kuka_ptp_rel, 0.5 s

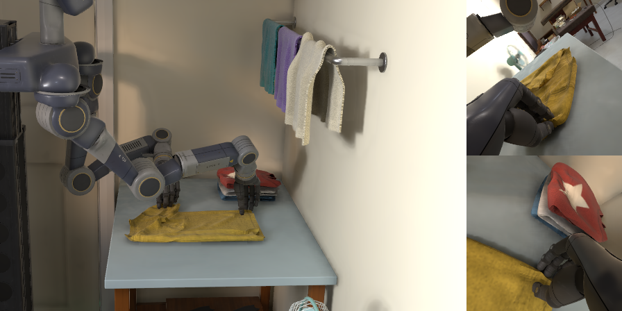R joints -30 52 15 46 15 -77 -63, 569 98 17, 6 -9 -99, 19 98 -8, 17, tips 15 31 124, 21 65 125, 4 61 125, -13 60 122, -28 63 110. L joints 68 0 -43 104 60 -114 -89, 321 139 17, 3 -36 -93, -6 93 -36, 0, tips 15 -40 124, 22 -51 126, 3 -50 125, -13 -47 122, -28 -49 109. Torso joints 520. Base. Camera 287 -1722 740, 13 95 -29, 99 -12 5

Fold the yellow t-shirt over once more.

R: PTP_REL {A1 -0.11, A2 2.78, A3 -2.45, A4 -3.68, A5 -3.92, A6 -1.66, A7 2.45}
R: GRIP(1.2)
R: SET_thumb({thumb_x 0.2, thumb_y 6.1, thumb_z 0.0})
R: SET_index({index_x -0.1, index_y -6.1, index_z 0.0})
R: SET_middle({middle_x 0.0, middle_y -7.5, middle_z 0.2})
R: SET_ring({ring_x -0.1, ring_y -9.0, ring_z -0.8})
R: SET_little({little_x 0.7, little_y -9.1, little_z 0.1})
